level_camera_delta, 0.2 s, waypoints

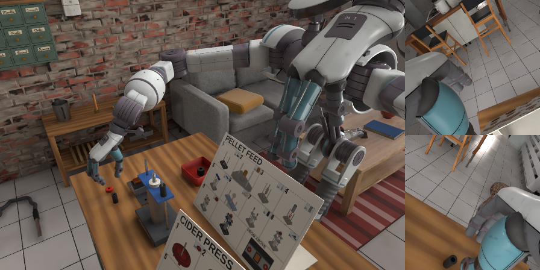R -361 668 857, 0 100 0, -85 0 -53, 36, tips 21 30 153, 33 86 154, 9 86 154. L 150 217 369, 0 100 0, 76 0 65, 119, tips 21 14 152, 30 -130 154, 6 -130 154. Base. Camera 793, -2 51 86, 100 3 0

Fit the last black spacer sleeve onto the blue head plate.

R500534499500500500499t500500500i500500500m500501500 L500500500501501500500 B500500500
